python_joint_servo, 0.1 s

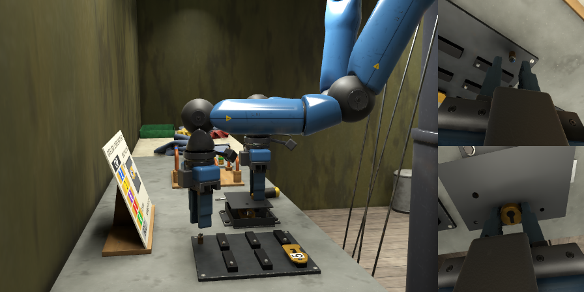R joints -32 0 97 0 -97 33, 384 -25 66, 0 0 -100, -1 -100 0, 31. L joints -7 19 71 0 -91 29, 551 160 63, 0 -1 -100, 38 -93 1, 28. Torso joints 845. Base. Camera 625 1065 356, -13 -98 -14, -99 13 -1
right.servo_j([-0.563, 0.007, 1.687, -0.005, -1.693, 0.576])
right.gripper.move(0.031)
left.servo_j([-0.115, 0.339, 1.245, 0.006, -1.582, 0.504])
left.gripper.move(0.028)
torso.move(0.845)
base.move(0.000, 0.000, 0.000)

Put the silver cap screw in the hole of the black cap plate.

right.servo_j([-0.570, 0.001, 1.676, -0.005, -1.675, 0.582])
right.gripper.move(0.000)
left.servo_j([-0.115, 0.338, 1.246, 0.006, -1.582, 0.504])
